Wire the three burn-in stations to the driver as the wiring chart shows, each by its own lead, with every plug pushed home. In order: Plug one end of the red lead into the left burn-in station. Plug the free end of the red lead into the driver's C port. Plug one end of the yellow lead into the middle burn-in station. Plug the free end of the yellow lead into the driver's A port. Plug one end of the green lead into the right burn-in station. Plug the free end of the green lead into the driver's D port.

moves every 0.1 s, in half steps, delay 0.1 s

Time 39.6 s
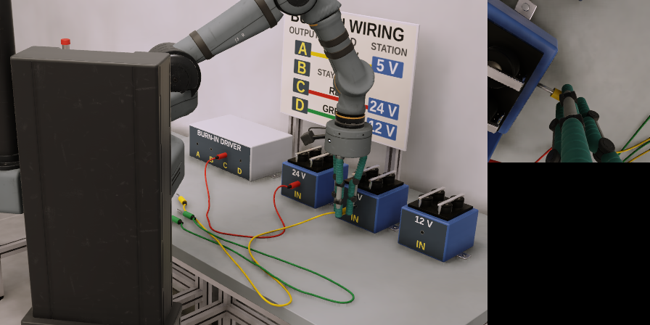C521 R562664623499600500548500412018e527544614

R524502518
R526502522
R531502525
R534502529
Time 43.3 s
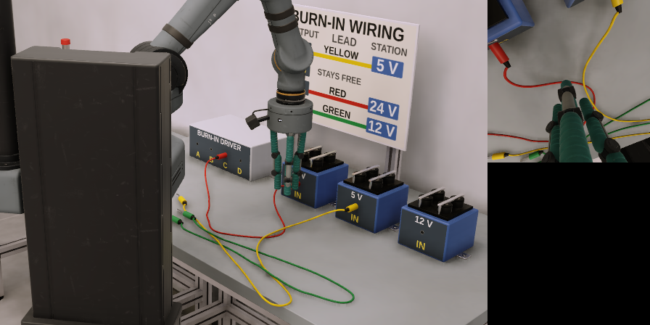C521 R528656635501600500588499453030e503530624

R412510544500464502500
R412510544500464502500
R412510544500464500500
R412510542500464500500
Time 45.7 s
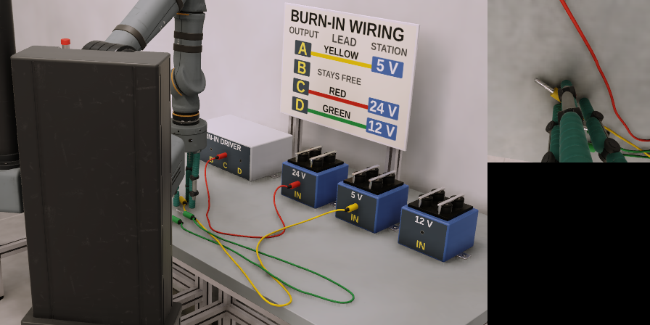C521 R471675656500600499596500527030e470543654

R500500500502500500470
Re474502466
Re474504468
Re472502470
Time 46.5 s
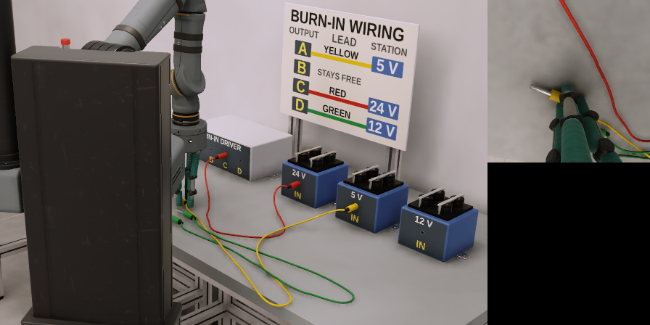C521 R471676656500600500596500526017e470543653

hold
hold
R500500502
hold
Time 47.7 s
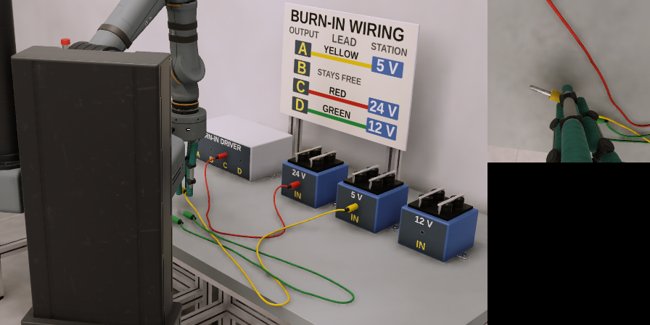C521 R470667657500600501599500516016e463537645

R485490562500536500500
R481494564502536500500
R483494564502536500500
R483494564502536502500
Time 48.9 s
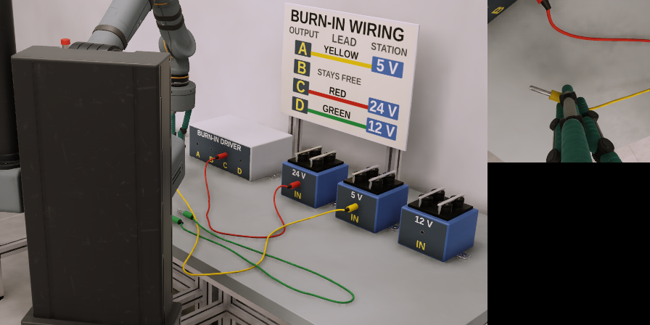C521 R460661698495600505577507437016e451544658

R485494562506534509500
R487498561505534507500
R493502560503536508500
R504510554501536508500
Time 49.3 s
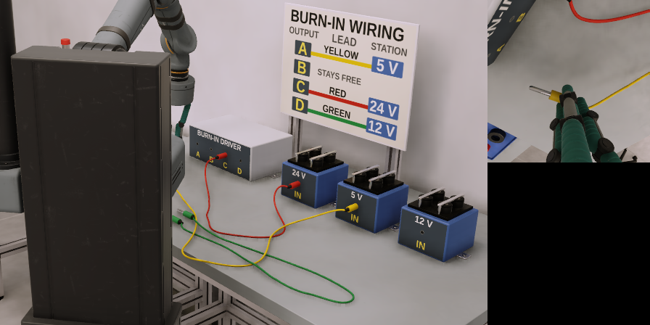C521 R456660712491599509558513419016e451549662

R518518545501532506500
R525520536503522506500
R525518526503514504500
R515512514
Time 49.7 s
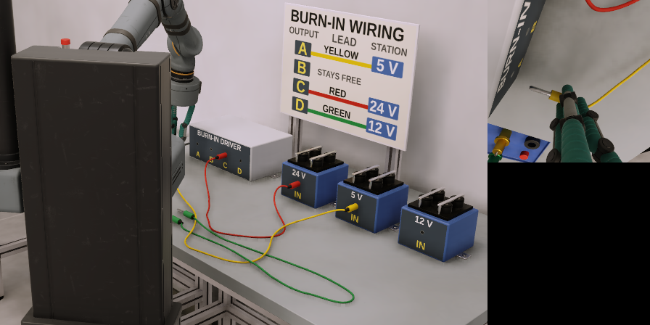C521 R459664722488599512537515408016e455557667

R505504503502502500500
hold
hold
hold
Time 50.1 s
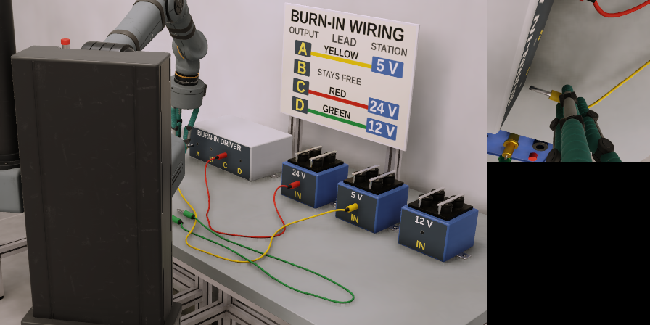C521 R461665724488598513533517407016e456559668

R507500505498504500500
R512498508498506500500
R510498510
R508500509
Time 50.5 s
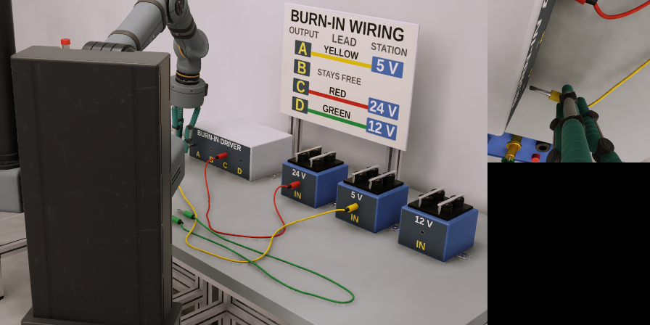C521 R462665725488599513531516406016e457560669

R510502508
R512500512
R519500517
R524502520
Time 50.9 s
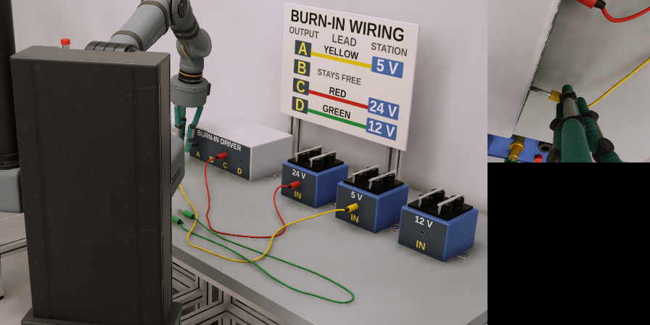C521 R464665726488599512531516406016e459561670

R524502520
R529500523
R532500529
R539502534
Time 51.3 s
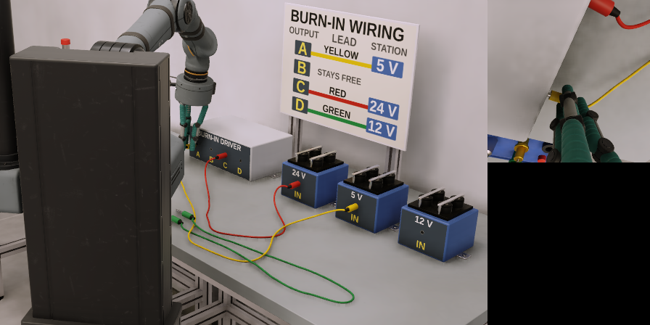C521 R467665729487599511531514406016e462566672

R534502529
R531502525
hold
R529502525
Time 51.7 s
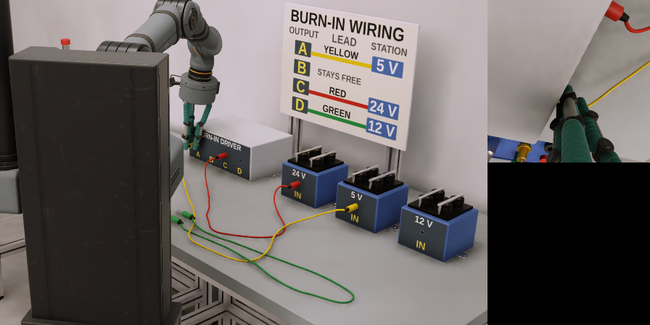C521 R469664731486599510531514406016e465569673

R521502516
R514502510
R507502503
R504502499
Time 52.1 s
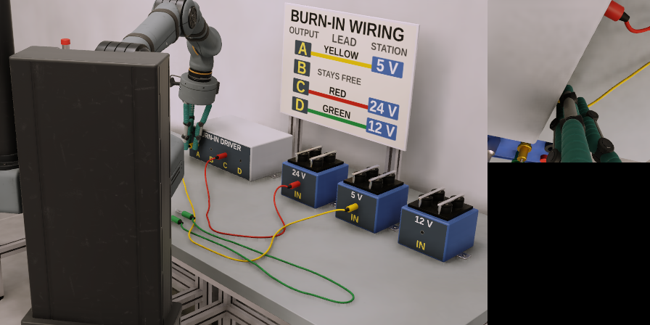C521 R468665731487598511531515406016e464567672

R502502500
hold
hold
R516500511
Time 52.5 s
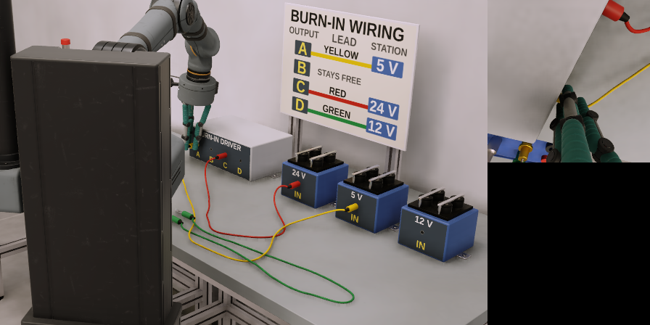C521 R468665731488598513531516406016e463565672

R529500523
R534502529
R536502530
hold
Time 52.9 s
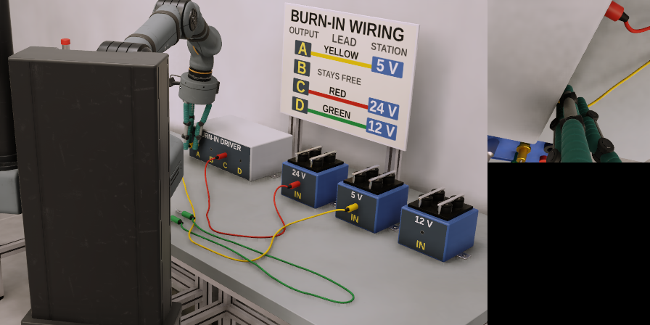C521 R469664731486599509531513406016e465569673

R534502529
R524502520
R514502510
R507502503
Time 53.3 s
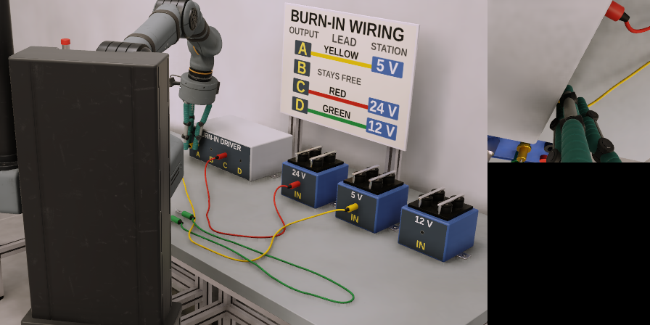C521 R469665731486598510531514406016e465569673

R502502500
hold
hold
R502500498500500500515
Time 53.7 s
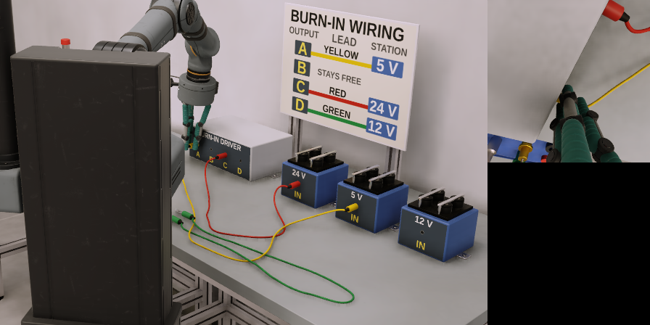C521 R468665731488598513531516406016e463565672

R502500498500500500514
hold
hold
hold
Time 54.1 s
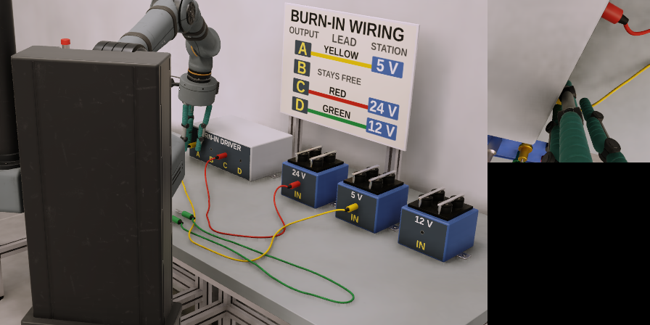C521 R469665730488598513531516406030e463565671

R496498499
R495494497
R497478492500498500500
R493462485500494498500
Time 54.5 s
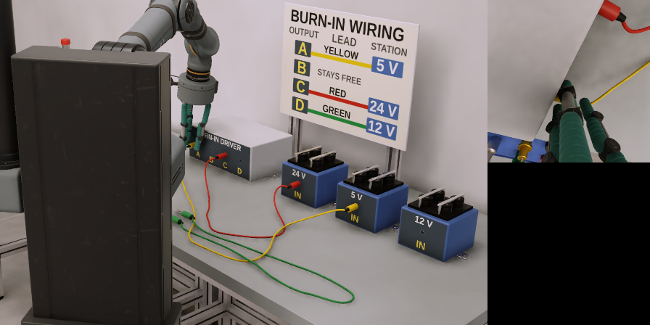C521 R468664730488598513531516406030e463564671

R485456474501482496500
R477462463501472494500
R480476457499468494500
R490486453499464494500
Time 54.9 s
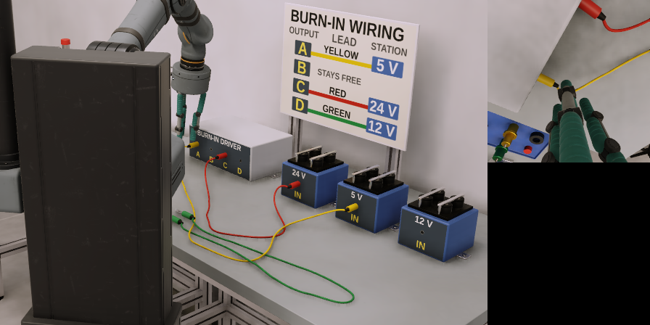C521 R465655724490599512546516413030e459554667

R501496447499464494500
R504500444497464492500
R508504442497464492500e492480477
R510506441497466492500
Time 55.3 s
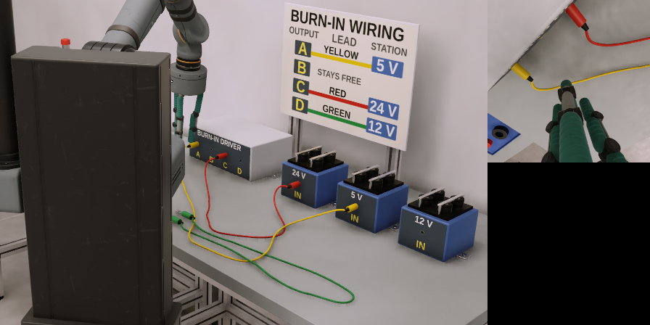C521 R465654712492599510569513429030e457546662

R509508439497466492500
R512506441495464493500
R512506441495464493500
R510506441495464495500
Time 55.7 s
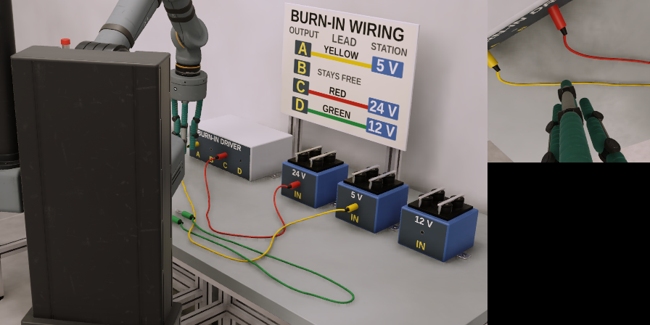C521 R467656699495600506586507450030e456541656

R510506441495466495500
R511506439495466495500
R511506439495464495500
R512506441495464495500
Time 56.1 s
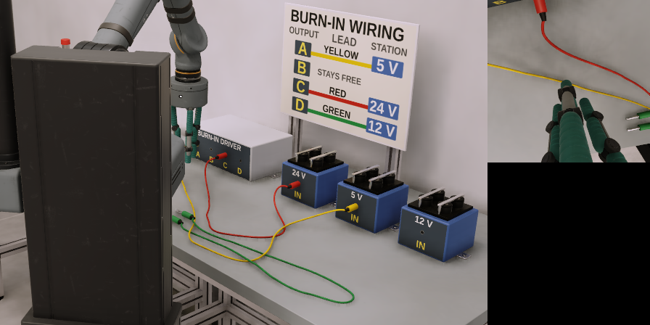C521 R470657685498600503597502475030e456537652

R510508441495464497500
R510506441496464499500
R511506439498464498500
R511506439498466500500
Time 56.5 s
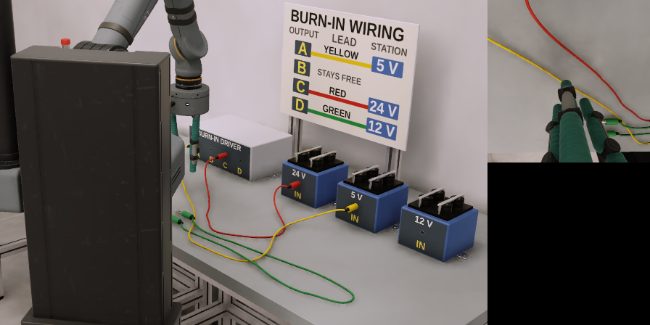C521 R472659672500600500600500503030e458534648

R509506439498466500500
R510506441498464500500
R510506441498464500500
R511506439498464500500e517496472
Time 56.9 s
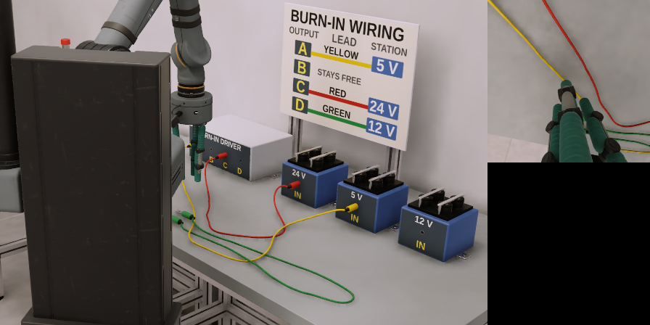C521 R474660659500600500595500530030e463531643

R512506441500464500500e514502467
R508506442500464500500e510500464
R507506450498470500500e507500468
R507504462498476498500e504502479
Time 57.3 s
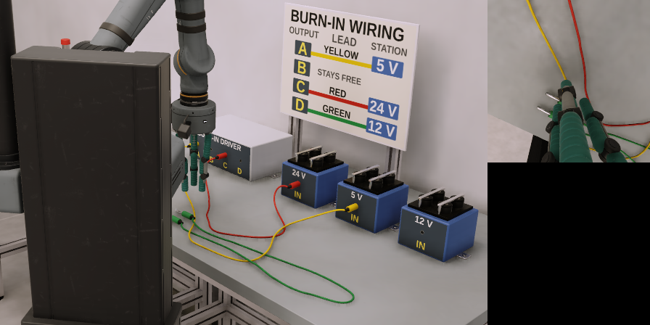C521 R476661646500600501584500555030e466531636

R502502479e500502490
R501502494498496500500e500504498
hold
R500498502500500500500
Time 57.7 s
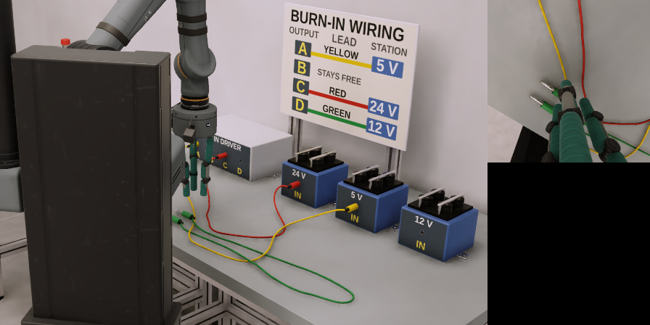C521 R477662642500600500579500562030e467531633

R500500500
hold
R500502498
R498516486
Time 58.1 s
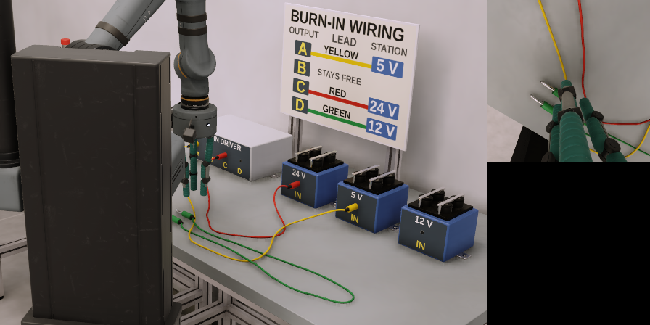C521 R477662642500600500579500561030e467531633

R497532474500502500500
R497542470
R497546474
R498542486
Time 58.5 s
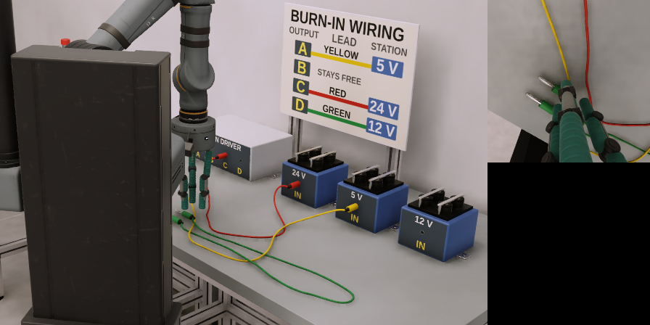C521 R477670637500600500579500561030e472536633

R499530496
R500516500
hold
R500504500500500500470
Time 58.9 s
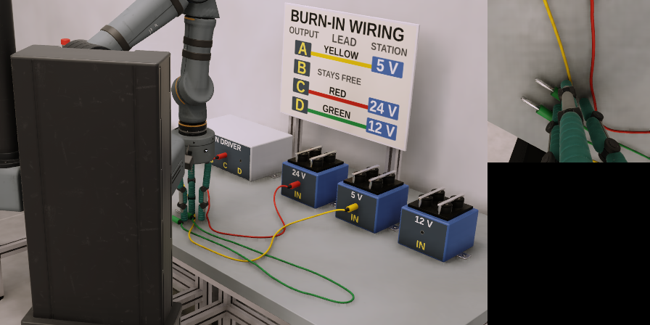C521 R476675635500600500579500561030e476542635

Re454510468
R500504500e455510465
R500504498498502500500
hold
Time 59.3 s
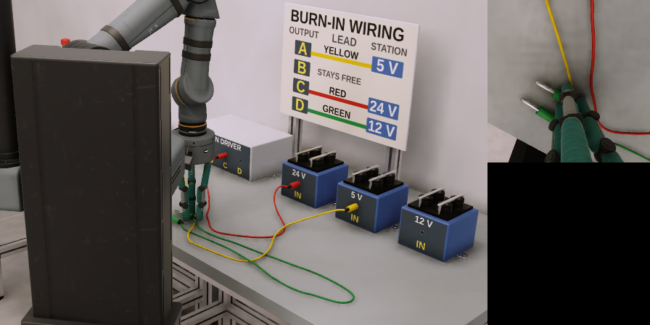C521 R477675636500600501579499561020e476543634

hold
hold
hold
hold
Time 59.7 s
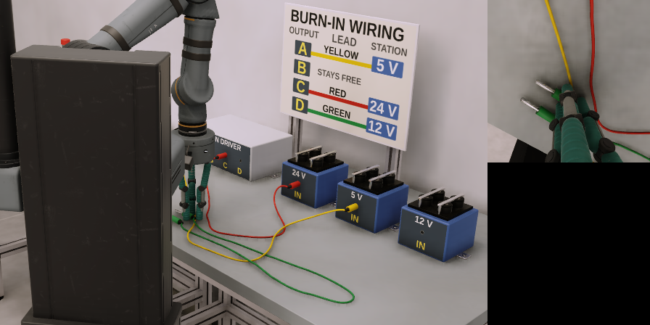C521 R477675636500600501579499561018e476543635

hold
hold
R500502498
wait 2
R500472498498506500500
R505444495498514500500
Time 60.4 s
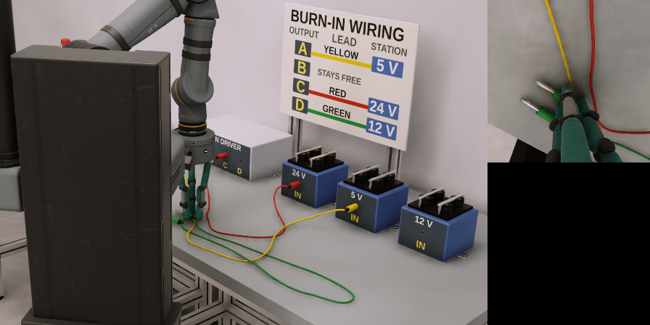C521 R477675636500600501580499561018e476543635

R533450482500524500500
R563470466500534502500
R586482456500538502500
R591492451500536500500
